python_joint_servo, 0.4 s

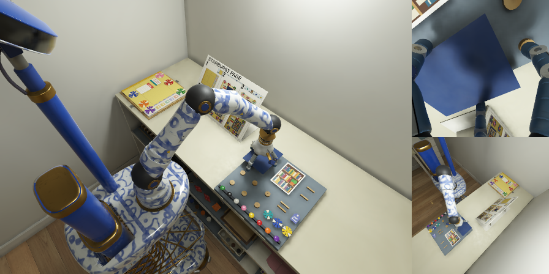R joints 8 37 -20 94 14 53 -153, 509 -193 68, -4 0 -100, -49 87 2, 133, tips 0 -78 146, 60 35 148, -66 39 146. Torso joints 487. Base. Camera -65 -440 983, 43 45 -79, 72 -69 0
arm.servo_j([0.146, 0.650, -0.350, 1.646, 0.242, 0.923, -2.668])
arm.gripper.move(0.133)
arm.move_thumb(0.000, -0.078, 0.146)
arm.move_index(0.060, 0.035, 0.148)
arm.move_middle(-0.066, 0.039, 0.146)
torso.move(0.487)
base.move(0.000, 0.000, 0.000)

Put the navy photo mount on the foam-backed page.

arm.servo_j([-0.065, 0.483, -0.377, 1.926, 0.223, 0.813, -2.519])
arm.gripper.move(0.118)
arm.move_thumb(0.000, -0.073, 0.147)
arm.move_middle(-0.062, 0.034, 0.148)
